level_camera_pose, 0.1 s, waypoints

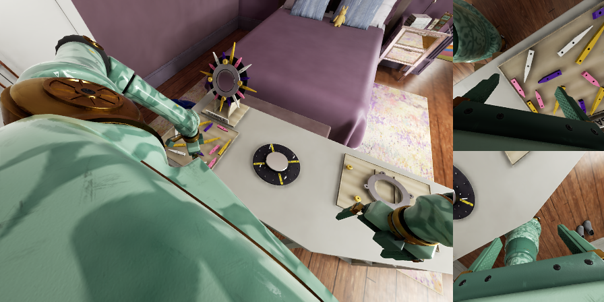R 361 480 49, 0 100 0, 67 0 -74, 110. L -140 627 395, -1 100 0, -25 0 97, 110. Base. Head 48 57. Camera 737, 0 84 54, 100 0 0
R590620262500600500567500426110 L465657349499600500475500597110 B500500500 E500500

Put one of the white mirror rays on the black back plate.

L465659349499600500475500597070 B501500500 E497500
